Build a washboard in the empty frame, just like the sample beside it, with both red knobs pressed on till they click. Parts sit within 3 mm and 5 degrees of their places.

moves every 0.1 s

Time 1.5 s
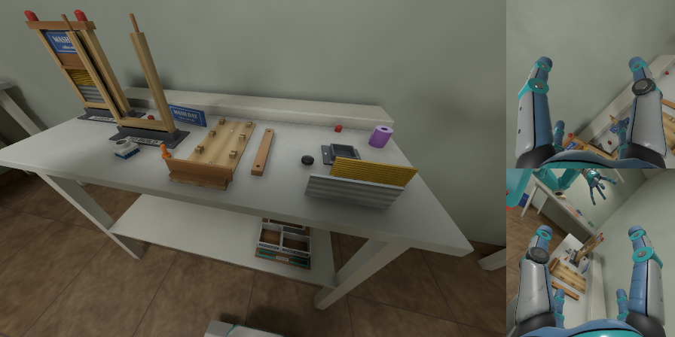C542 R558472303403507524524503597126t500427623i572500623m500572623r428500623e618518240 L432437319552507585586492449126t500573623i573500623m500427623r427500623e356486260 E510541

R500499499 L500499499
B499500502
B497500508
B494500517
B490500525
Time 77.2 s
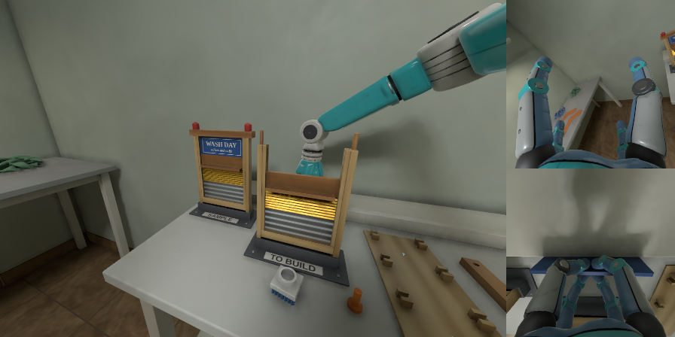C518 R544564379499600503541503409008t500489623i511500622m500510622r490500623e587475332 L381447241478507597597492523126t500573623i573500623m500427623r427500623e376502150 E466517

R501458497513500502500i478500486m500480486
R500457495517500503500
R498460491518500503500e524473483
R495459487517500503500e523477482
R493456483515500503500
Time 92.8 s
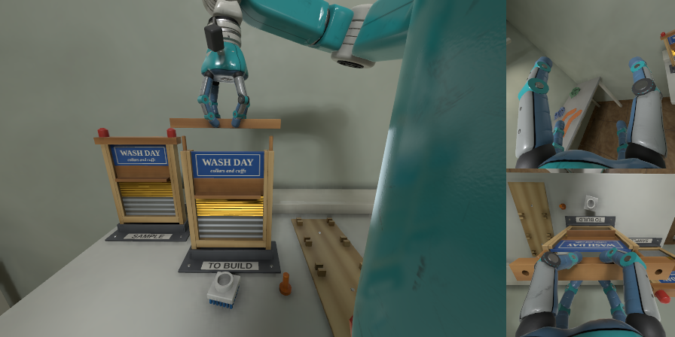C517 R486502338500600500430500571037t500475623i526500622m500525623r474500623e556460354 L383447200446507584583492555126t500573623i573500623m500427623r427500623e410502113 E446516

R501510499498502499500i482498492m499482492r519498492
R501509499i482498492m499482492r519498492
R501506499i482498492m499482492r519498492
R501504499i482498492m499482492r519498492
R501504500i482498492m499482492r519498492
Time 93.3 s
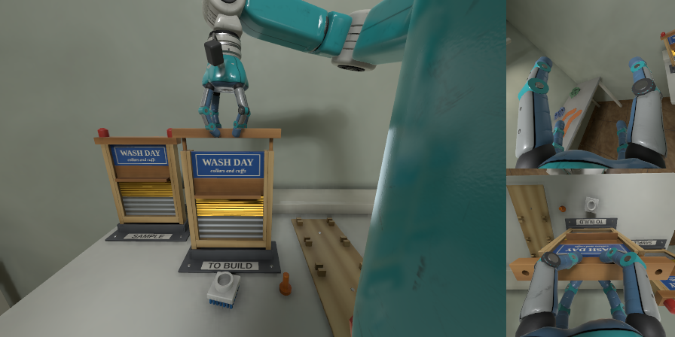C517 R486506337501600498431502572037t500475623i526500622m500525623r474500623e556461354 L383447200446507584583492555126t500573623i573500623m500427623r427500623e410502113 E446516

R500502500i482498492m499482492r519498492
Ri482498492m499482492r519498492
Ri482498492m499482492r519498492
Ri482498492m499482492r519498492
R501500500i482498492m499482492r519498492
R501507500i482498492m499482492r519498492
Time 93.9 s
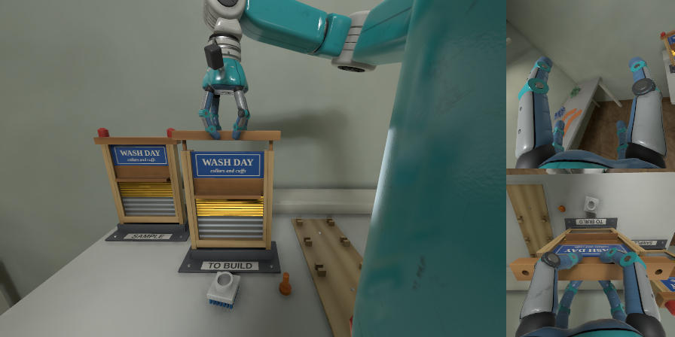C517 R486508337501600498431502572037t500475623i526500622m500525623r474500623e556462354 L383447200446507584583492555126t500573623i573500623m500427623r427500623e410502113 E446516

R501513500i482498492m499482492r519498492
R500512499i482498492m499482492r519498492
R500508499i482498492m499482492r519498492
R501504500i482498492m499482492r519498492
Ri482498492m499482492r519498492
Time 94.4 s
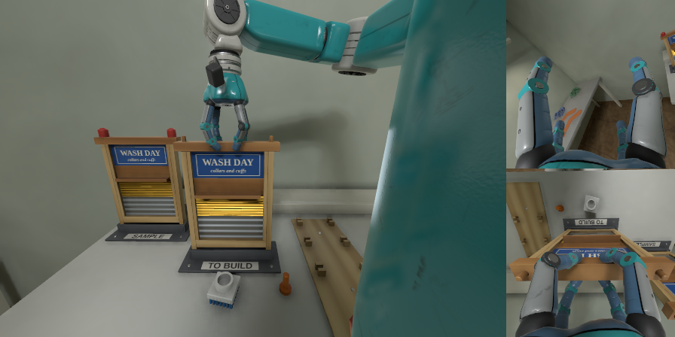C517 R486513337501600498431502572037t500475623i526500622m500525622r474500623e556464355 L383447200446507584583492555126t500573623i573500623m500427623r427500623e410502113 E446516

Ri482498492m499482493r519498492
Ri482498492m499482493r519498492
Ri482498492m499482493r519498492
Rt500510496i486498495m499486495r514498495
R501499499t500504499i495499499m500495499r505499499
R501498499t500499500i501500500m500501500r499500500
R500497500t500498500i502500500m500502500r498500500
R500495500t500497500i503500500m500503500r497500500
R500488500t500496500i504500500m500504500r496500500
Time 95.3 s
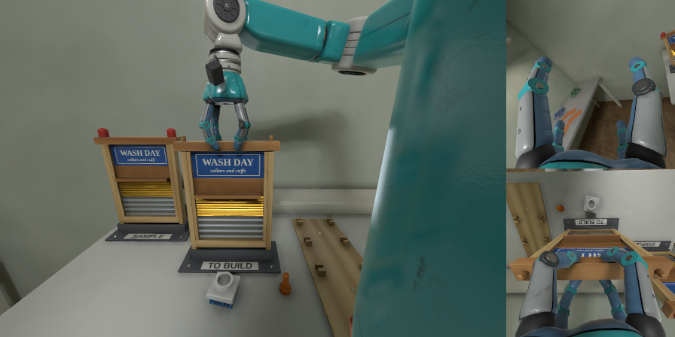C517 R486512337501600498431502572042t500472623i528500623m500527623r472500623e556463354 L383447200446507584583492555126t500573623i573500623m500427623r427500623e410502113 E446516

R501479500t500487500i513500500m500513500r488500500
R501467499t500482500i518500500m500518500r483500500
R501457499t500486500i514500500
R500450499502495502500
R501446500504491503500
